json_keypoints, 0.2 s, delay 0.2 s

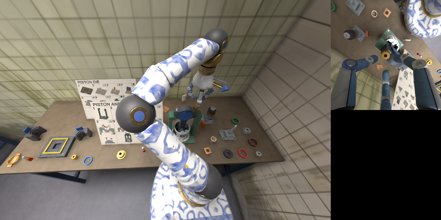R 382 -45 368, -2 -2 -100, -20 98 -1, 42, tips 0 -29 146, 25 14 146, -25 14 147. Base. Camera 16 145 752, 63 -5 -77, -8 -100 0
{"arm": {"points": [383.6, -43.6, 488.0, 387.7, -75.7, 368.4, 375.5, -15.1, 367.7], "thumb": [0.0, -29.1, 146.2], "index": [25.1, 14.0, 146.4], "middle": [-25.0, 14.4, 146.6]}, "base": [0.0, 0.0, 0.000]}

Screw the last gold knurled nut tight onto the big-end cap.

{"arm": {"points": [383.7, -43.6, 487.8, 387.9, -76.1, 368.2, 375.5, -14.7, 367.5], "thumb": [0.0, -29.5, 146.1], "index": [24.9, 13.8, 146.5], "middle": [-25.4, 14.4, 146.6]}, "base": [-4.4, 10.9, 0.000]}
